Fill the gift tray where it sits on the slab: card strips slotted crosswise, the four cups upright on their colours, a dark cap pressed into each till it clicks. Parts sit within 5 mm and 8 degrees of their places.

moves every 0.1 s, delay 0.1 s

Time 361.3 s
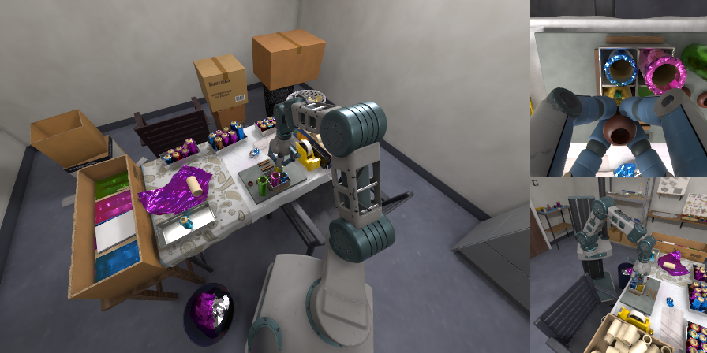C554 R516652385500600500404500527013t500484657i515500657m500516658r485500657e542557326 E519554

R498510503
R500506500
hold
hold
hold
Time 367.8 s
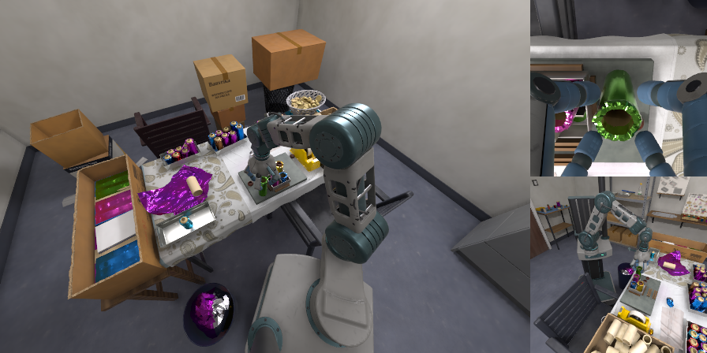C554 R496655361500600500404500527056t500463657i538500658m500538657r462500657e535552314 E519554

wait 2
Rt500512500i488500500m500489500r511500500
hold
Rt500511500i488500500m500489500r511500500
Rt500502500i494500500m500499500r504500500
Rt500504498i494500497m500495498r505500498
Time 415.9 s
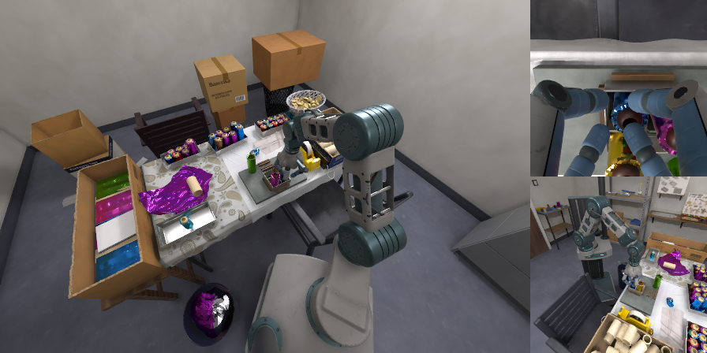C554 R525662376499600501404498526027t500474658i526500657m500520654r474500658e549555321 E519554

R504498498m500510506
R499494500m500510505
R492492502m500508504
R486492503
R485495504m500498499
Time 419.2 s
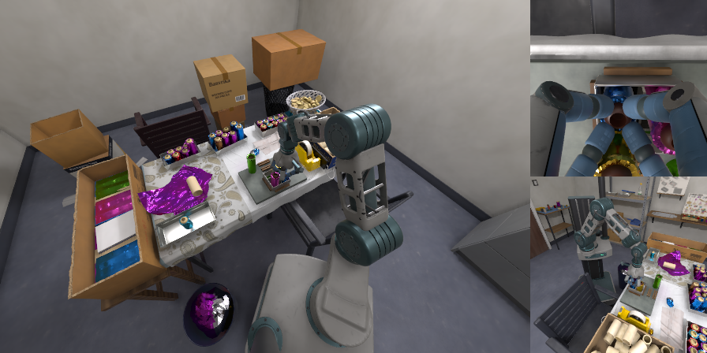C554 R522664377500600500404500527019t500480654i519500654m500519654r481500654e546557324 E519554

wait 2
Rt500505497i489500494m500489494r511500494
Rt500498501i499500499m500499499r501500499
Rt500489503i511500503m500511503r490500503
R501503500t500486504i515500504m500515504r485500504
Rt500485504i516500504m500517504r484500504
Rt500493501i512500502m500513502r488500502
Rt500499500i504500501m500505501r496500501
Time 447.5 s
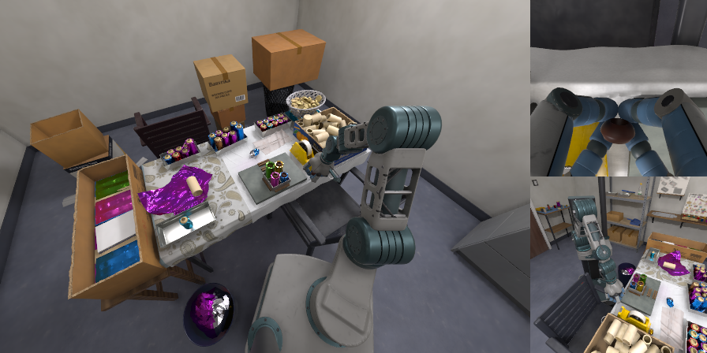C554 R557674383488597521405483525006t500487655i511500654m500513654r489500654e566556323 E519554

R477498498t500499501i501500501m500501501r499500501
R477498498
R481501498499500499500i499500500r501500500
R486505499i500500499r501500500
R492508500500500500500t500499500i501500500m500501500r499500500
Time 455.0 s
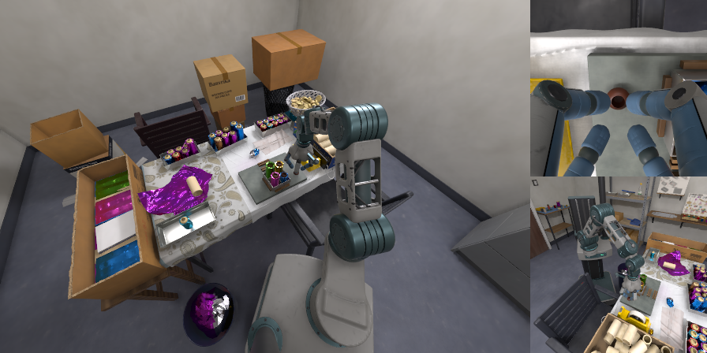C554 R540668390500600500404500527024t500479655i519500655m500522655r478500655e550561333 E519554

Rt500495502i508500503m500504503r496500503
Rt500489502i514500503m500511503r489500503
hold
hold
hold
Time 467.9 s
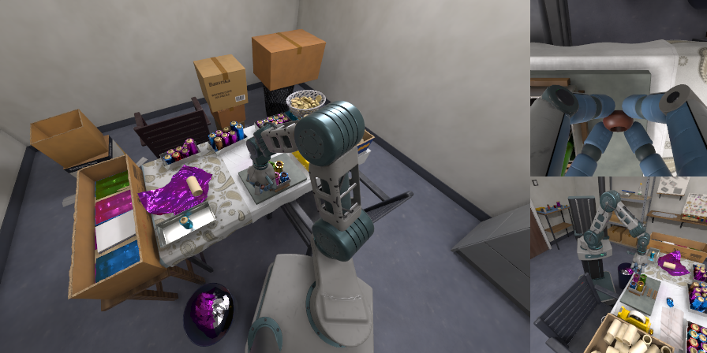C554 R494667357500600500404500527021t500482657i518500656m500521657r478500657e527552316 E519554

R499526497i491502496m499487494r513502494
R500521499i491502496m499487494r513502494
R500515500i491502496r513502494
R500508500i491502496r513502494
R500503500i491502496m499486494r513502495
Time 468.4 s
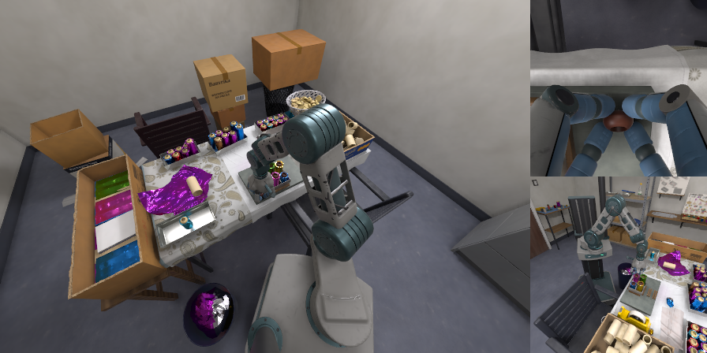C554 R494677356500600500404500527021t500482657i518500656m500521657r478500657e523556321 E519554

Ri491502496m499486494r513502495
Ri491502496m499487494r513502494
Ri491502496m499487494r513502494
Rt500504498i493502497m499490496r510502496
Rt500501499i498501499m500497499r503501499
Rt500499500i501500500m500501500r499500500
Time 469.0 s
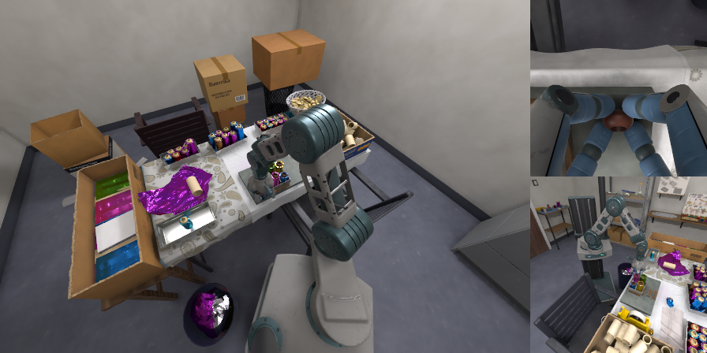C554 R494677356500600500404500527022t500481657i519500656m500522657r478500658e523556321 E519554

Rt500497500i503500500m500503500r497500500
Rt500496500i504500500m500504500r496500500
hold
Rt500497500i503500500m500501500r499500500
Rt500497501i503500501
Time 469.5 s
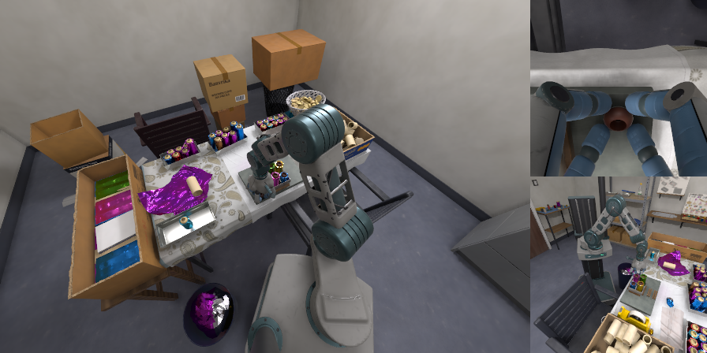C554 R494677356500600500404500527030t500476657i523500657m500526657r474500658e523556321 E519554

hold
Rt500499500
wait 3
R502500497
R503500495
R503501495
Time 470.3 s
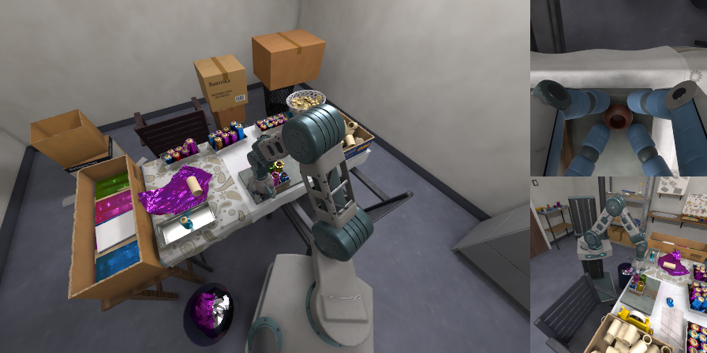C554 R495677355500600500404500527032t500475657i525500657m500526657r474500658e523556320 E519554

hold
hold
R502500497
R503500494500500500500r501500499
R503501494502500501500
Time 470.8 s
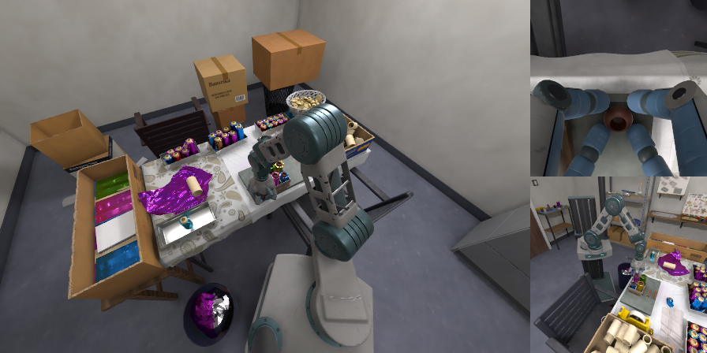C554 R496677353500600500404500527032t500475657i525500657m500526657r474500658e524555319 E519554

R503502496505500503500
R502502497507500504500
R502503497508500504500
Rr499500501
hold
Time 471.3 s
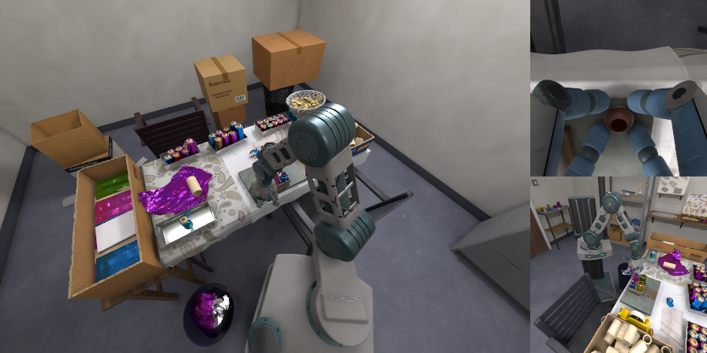C554 R496678352494599511404491527032t500475657i525500657m500526657r474500657e526553316 E519554

R500502500500500500500
hold
hold
Rt500504500i495500500m500495500r504500500
hold
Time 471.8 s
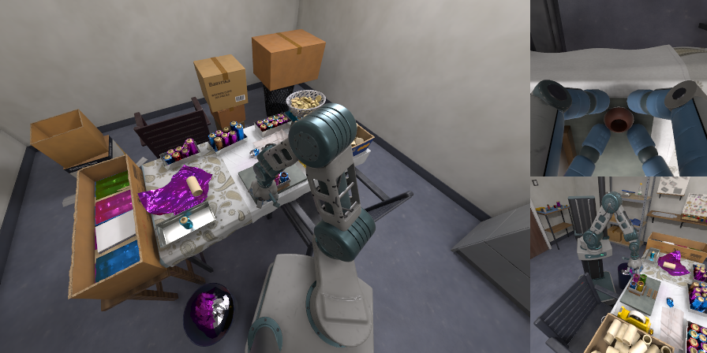C554 R496678352494599512404491527031t500475657i524500658m500526657r475500657e526553316 E519554

Rt500504500i495500500r505500500
Rt500504501i498500500m500494500r502500500
Rt500499500i500500499r500500499
Rt500502499i495500498m500495498r505500498
Rt500505497i490500496m500491496r510500496
Rt500509496i486500494m500487493r514500494
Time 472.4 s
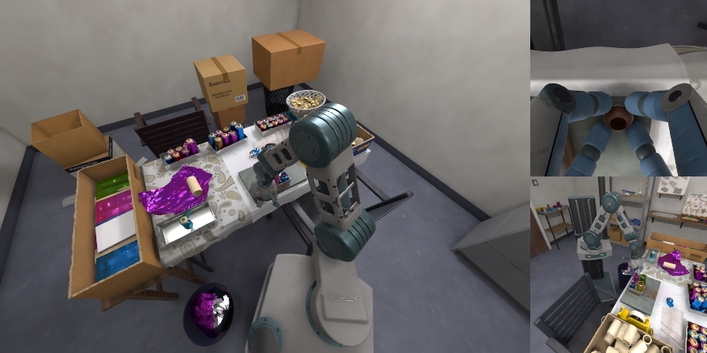C554 R496678352493599512404490527026t500478657i521500657m500523658r477500657e526553316 E519554

R502502499t500508496
Rt500507497
R502498500r512500495
R501490500m500488495
R501478502m500489495
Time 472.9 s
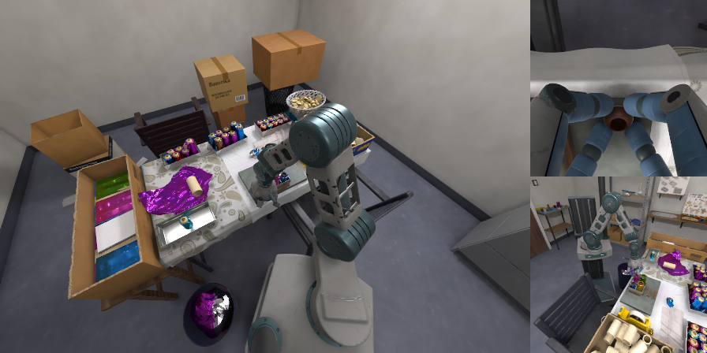C554 R496677352494599511404491527021t500481656i519500657m500521656r479500657e527552314 E519554

R502469505499500499500t500502499i494500498m500496499r506500498
R503463510t500500501i498500500m500499500r502500500
R504460515498500499500t500501500i498500500m500498500r502500500
R506460521497500499500t500495502i506500503m500505503r494500503
R508462528497500498500t500499501i501500501m500501501r499500501
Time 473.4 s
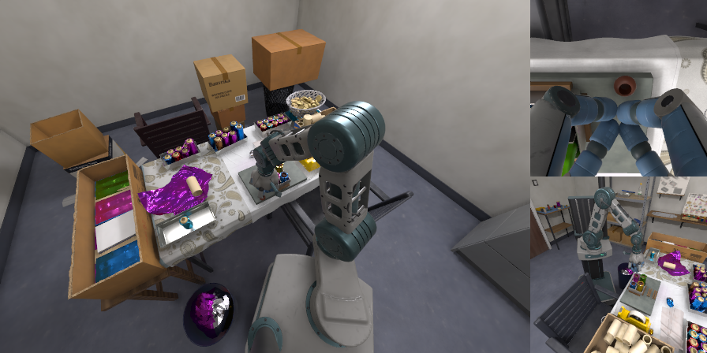C554 R498660357495599509404492527009t500485655i511500654m500513654r488500654e535547308 E519554

R509465534496500498500t500497501i504500502m500504502r495500502
R507476528t500502499i497500499m500498499r502500499
R504490515498500499500t500505498i493500497m500493497r506500497
Ri492500496m500492496r508500496
R500500500
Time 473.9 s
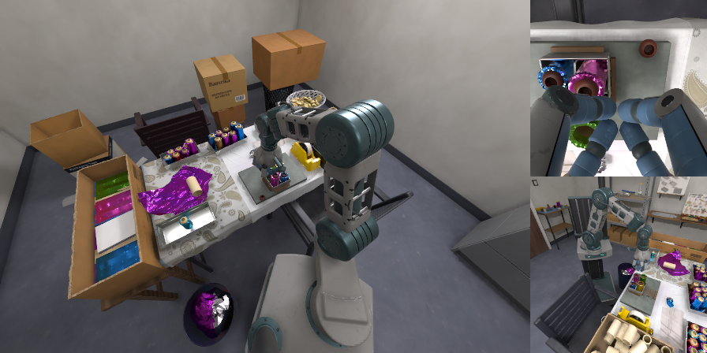C554 R501648368497600504404496527008t500486655i510500654m500513654r488500654e536548312 E519554

R500500499t500490503i514500503m500511503r488500504
R498503494501500501500t500481503i523500504m500520504r478500505
R495508487502500501500i521500503m500519503r480500504
R492516476504500502500
R489524468505499502500r495500500
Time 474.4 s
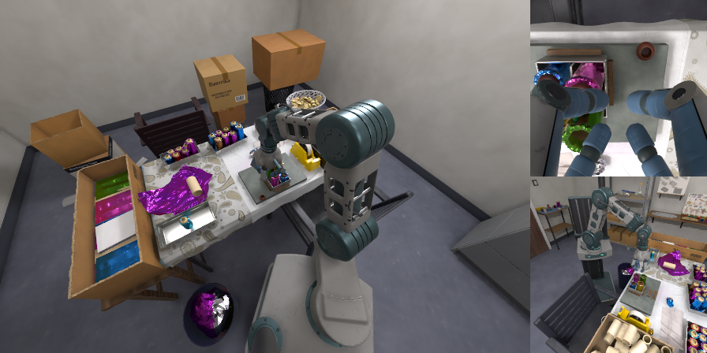C554 R500650365496600506404494527041t500469658i529500657m500530657r471500658e537547309 E519554

R489531469504499502500
R492535477503500502500
R496532487
R499524494
R499513498
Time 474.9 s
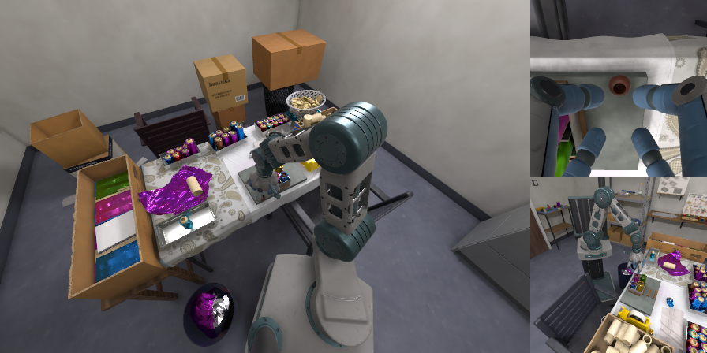C554 R496666353493599512404490527046t500468658i532500657m500533657r468500658e531548309 E519554

hold
hold
hold
hold
R501506500t500506500i495500500m500495500r505500500
R501511500
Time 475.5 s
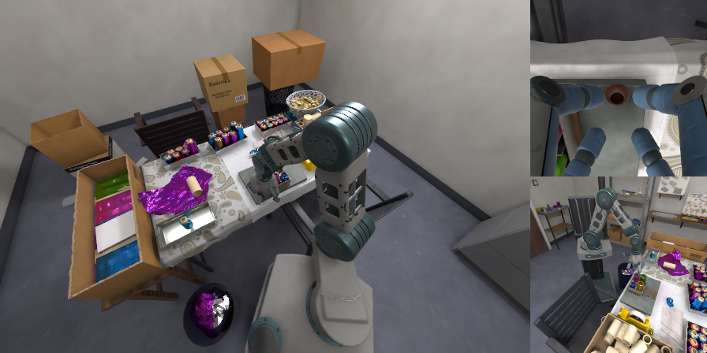C554 R495668353493599512404490527046t500468658i532500657m500533657r468500658e530549310 E519554

R501514500t500506500m500495500r505500500
R501514499t500501500m500498500r502500500
R501513499t500506498i492500497m500492497r509500497
R501512499t500501500i498500500m500497500r502500500
R501509499t500505498i494500497m500493497r507500497
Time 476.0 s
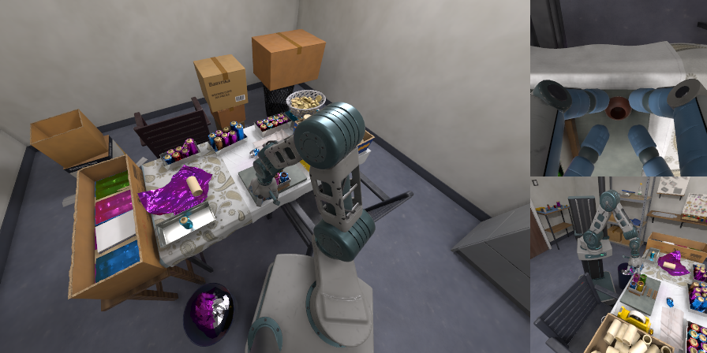C554 R496675353493599512404490527029t500476657i524500656m500525656r476500656e527552314 E519554

R501507498t500498500i501500501m500501501r498500501
R501505498
R502503497t500497501m500503502
Rt500499501i501500501
R501501499
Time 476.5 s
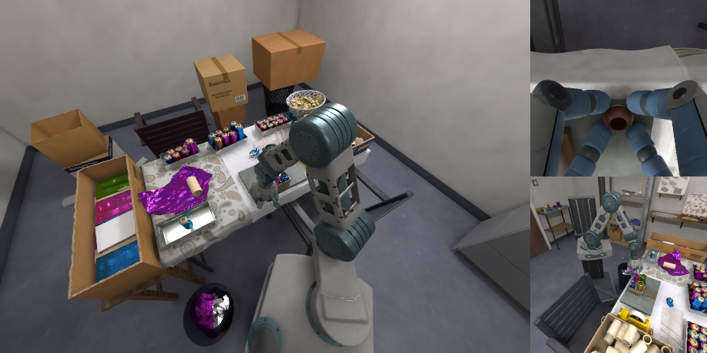C554 R497678352493599512404490527031t500475657i524500657m500524657r475500657e526552315 E519554

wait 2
Rt500505500i496500500m500496500r504500500
hold
Rt500505500i495500500m500495500r504500500
Rt500501500i499500500m500499500r501500500
Rt500504498i495500497m500494497r506500497
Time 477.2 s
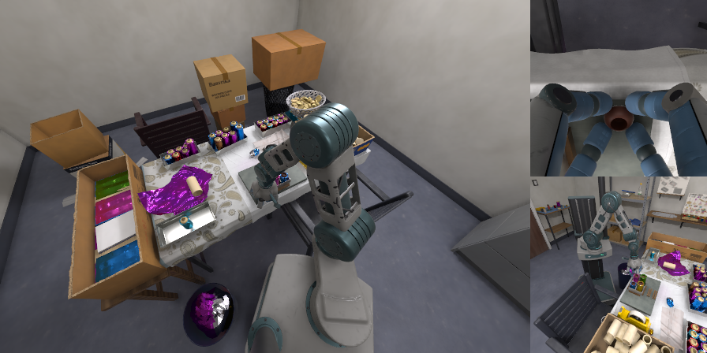C554 R496678352493599512404490527026t500478658i522500658m500524658r477500658e526552315 E519554

Rt500505497i492500496m500491496r508500496
hold
Ri493500497
hold
hold
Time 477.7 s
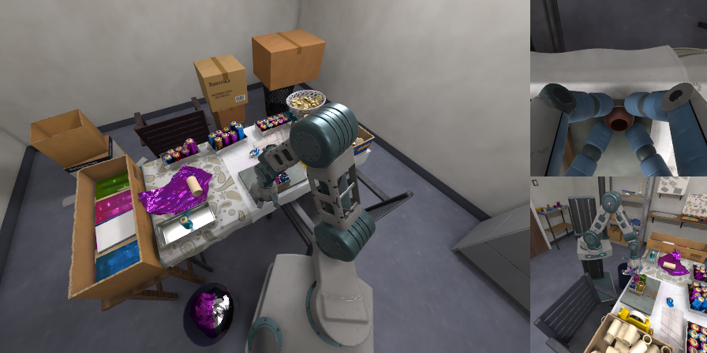C554 R496678352493599512404489527025t500479657i521500657m500523657r478500657e526552315 E519554

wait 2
R501500499
R501498499
R501496500
R500493500
R500493500
R500496500
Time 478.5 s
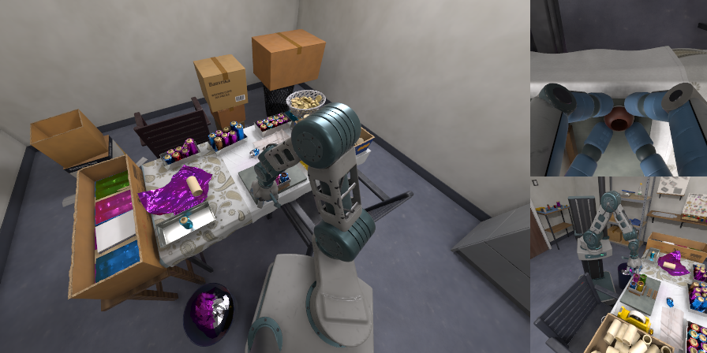C554 R497676351493599512404490527024t500479657i521500657m500523657r478500657e527551313 E519554

hold
hold
R500490501
R501480502
R502469505
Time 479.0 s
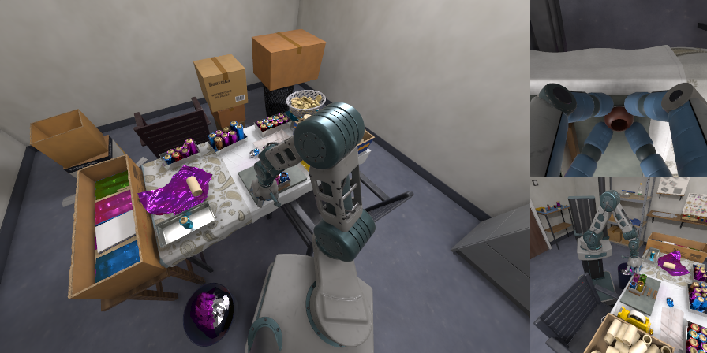C554 R497673352493599512404490527024t500479657i521500657m500523657r478500657e530549311 E519554

R503462511499500499500
R505459519498500498500
R508461527496500498500
R510465536495500498500
R511469543495500497500
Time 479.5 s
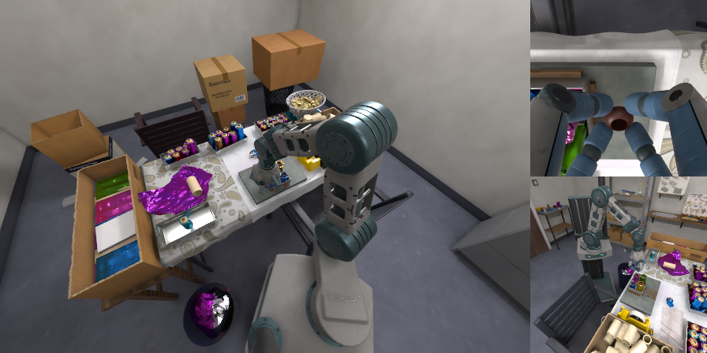C554 R499654361495600509404493527024t500479657i521500657m500523657r478500657e537547309 E519554

R512474545495500497500
R512481542495500497500
R509497531496500498500
R505511519498500498500
R501516508
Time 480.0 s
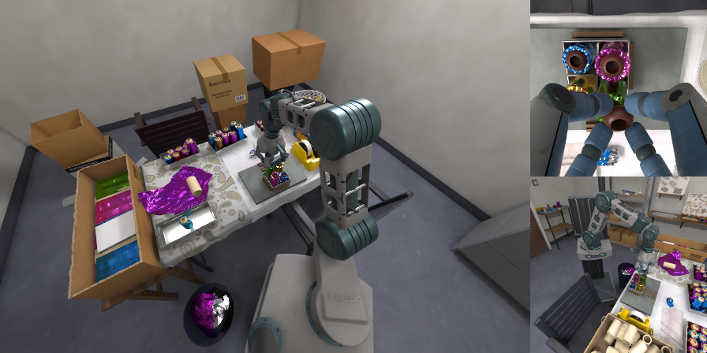C554 R505645379499600500404499527024t500479657i521500657m500523657r478500657e535552321 E519554

R500512502
R500507500
hold
hold
hold
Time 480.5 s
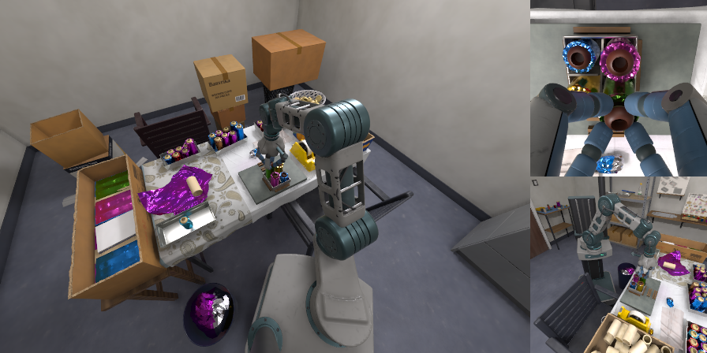C554 R505650381500600500404500527024t500479657i521500657m500523657r478500657e534554322 E519554

Rt500503499i495501498m500494497r505501498
Rt500501499i498500499m500498499r502500499
Rt500499500i501500500m500501500r499500500
Rt500497500i503500500m500503500r497500500
Rt500497500i503500500m500503500r497500500
Rt500497500
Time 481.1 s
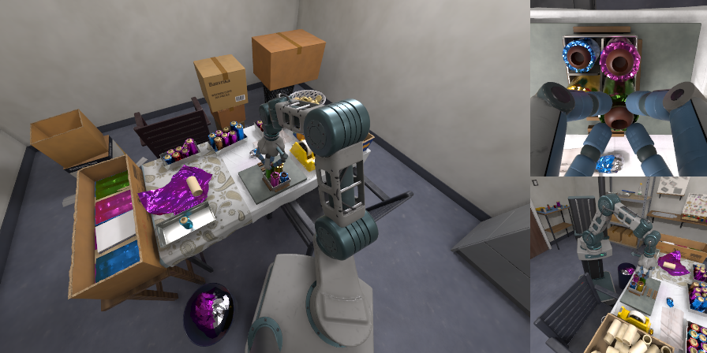C554 R505650381500600500404500527029t500476657i524500657m500525657r475500657e534554322 E519554

R500499500t500498500i502500500
R500495500t500498500
R500490500
R500488500
R500489500
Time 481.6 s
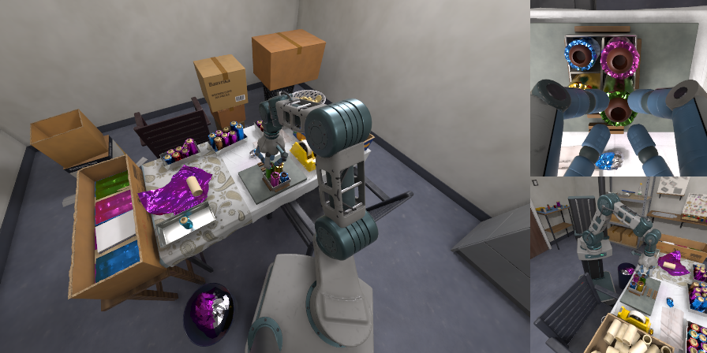C554 R505646381500600500404500527033t500474657i526500657m500526657r474500657e534553321 E519554

R499493501r499500500
hold
R500500500
hold
hold
R494501502
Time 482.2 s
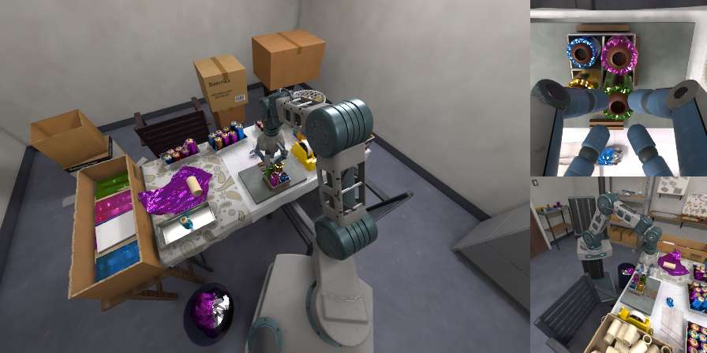C554 R505645381500600500404500527033t500474657i526500657m500526657r473500657e534552321 E519554

R488503503
R485506503
R487508503
R493508502
R499509500
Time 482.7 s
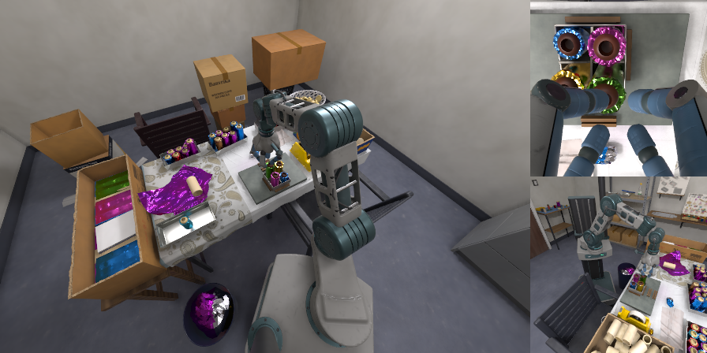C554 R499647383500600500404500527033t500474657i526500657m500526657r473500657e530555323 E519554

R502510499t500499501
R503512500
R502511500t500496503
hold
R499504501t500493504
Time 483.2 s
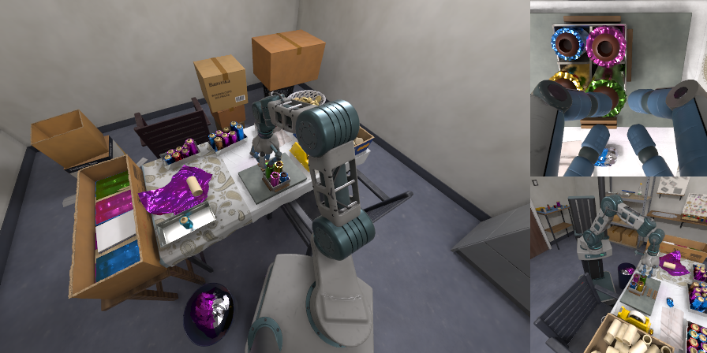C554 R500648383501600500404501527029t500478655i526500657m500526657r473500657e530555324 E519554

R498499501t500492505
R503495499t500492504
R509492498t500494503
R514492496
R514494496t500502498
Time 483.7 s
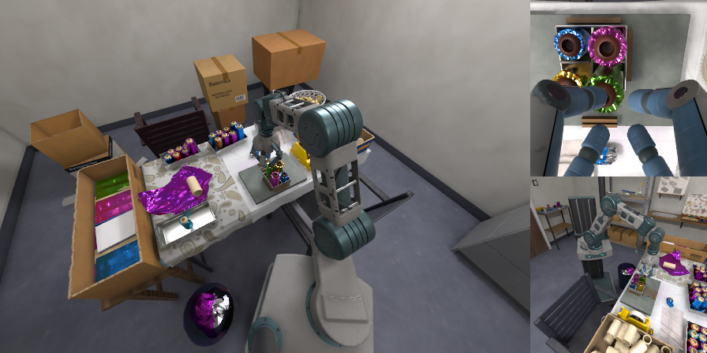C554 R502645382501600500404500527038t500470660i526500657m500526657r473500657e533553322 E519554

R510498497t500504498
hold
Rt500502499
hold
hold
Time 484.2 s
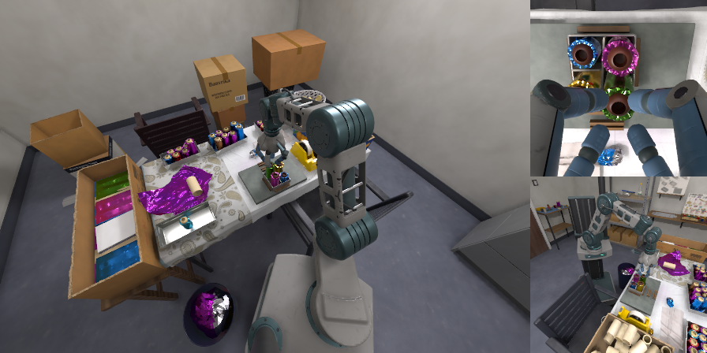C554 R505645381500600500404500527034t500474657i526500657m500526657r473500657e534552321 E519554

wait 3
R500492500t500488500i513500500m500512500r488500500
R501483499t500476500i525500500m500524500r476500500
R507473494t500470500i534500500m500534500r466500500
R514469488t500473500i528500500m500528500r472500500
R524473480
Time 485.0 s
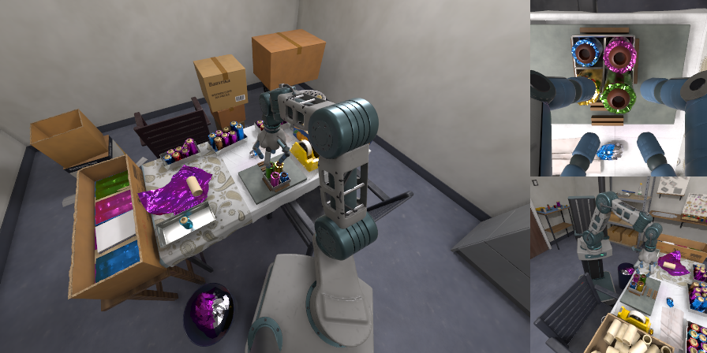C554 R507637379500600501404500527086t500447658i552500658m500552658r448500658e538549315 E519554

R529480475
R527487478
R518492484
R508497492
hold
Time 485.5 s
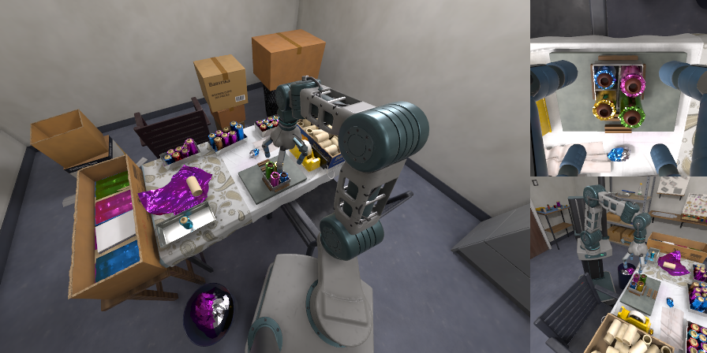C554 R518628369500600501404500527109t500436658i564500657m500564658r436500657e546545305 E519554

R501500500499500500500
hold
hold
hold
hold
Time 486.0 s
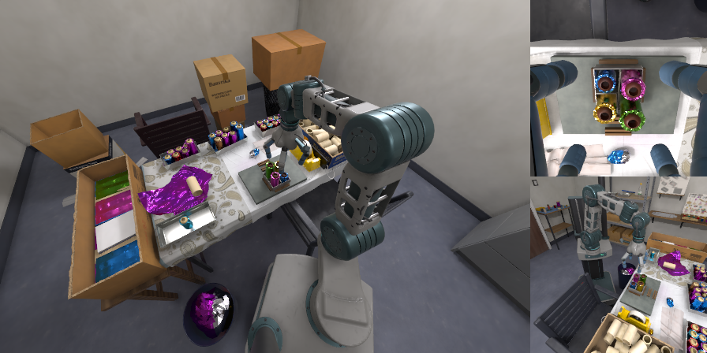C554 R519628369500600500404500527109t500436658i564500657m500564658r436500657e547545305 E519554

hold
hold
hold
hold
hold
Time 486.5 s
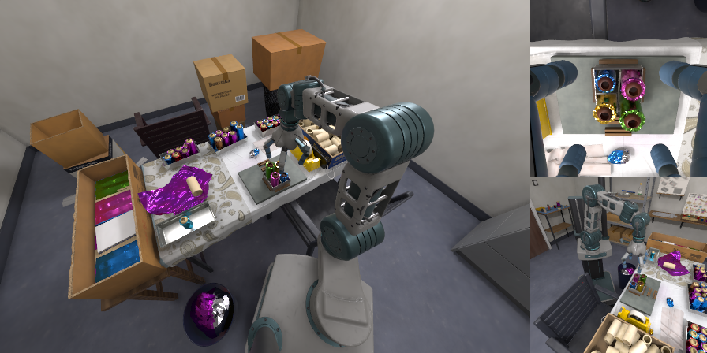C554 R519628369500600500404500527109t500436658i564500657m500564658r436500657e546545305 E519554

hold
